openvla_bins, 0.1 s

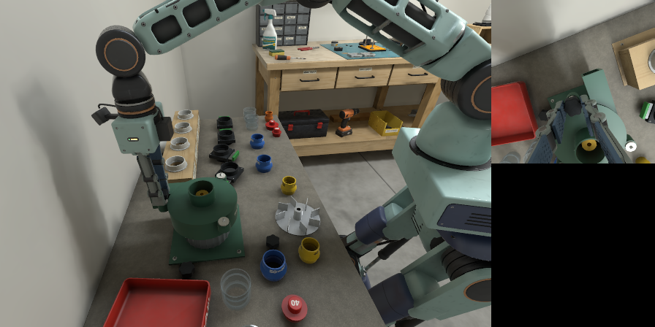R -184 58 551, 2 82 57, -2 -57 82, 29. Base. Camera 505, -2 -82 -57

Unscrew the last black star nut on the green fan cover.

128 128 128 128 124 125 0 128 128 128
